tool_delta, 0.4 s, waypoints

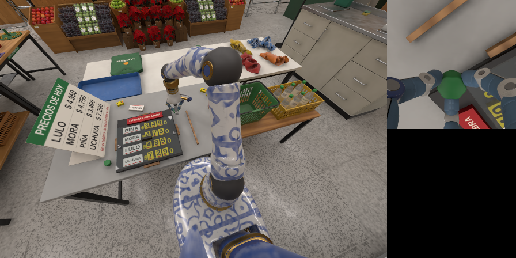R -105 591 527, 1 100 3, -74 3 -67, 24, tips 0 -19 147, 17 11 146, -18 11 147. Base. Camera 669, 0 84 55, 100 0 0

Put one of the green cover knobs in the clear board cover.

R543543492499499423485t500508497i490494496m511492495 B500500500
